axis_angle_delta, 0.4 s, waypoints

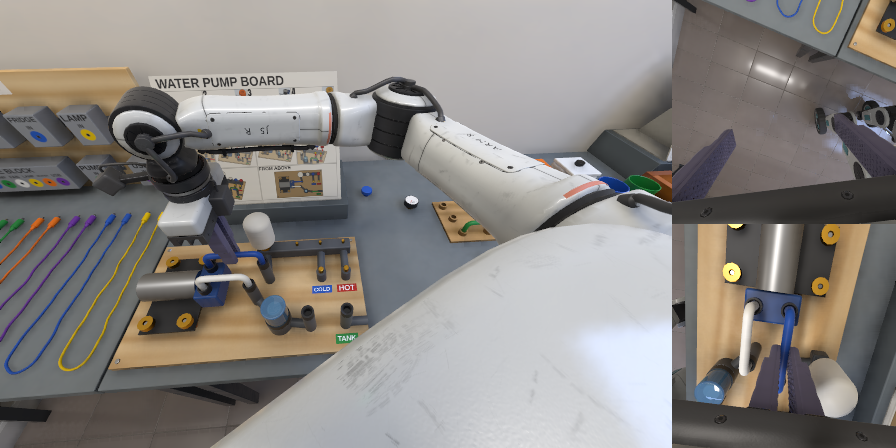R 461 -21 125, 1 -1 -100, 87 -50 1, 10. L 328 430 271, 0 0 -100, 0 -100 0, 128. Base. Head -34 49. Camera 132 -44 510, 54 -37 -75, -56 -83 0

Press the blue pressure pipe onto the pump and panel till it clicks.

right position: 0.1 -0.1 -2.2; rotation: 0.45 0.89 0.03 0.9; gripper: 0.0
left position: 0.2 0.0 -0.1; rotation: -0.27 0.94 0.22 0.1
base: 0.0 0.0 0.0
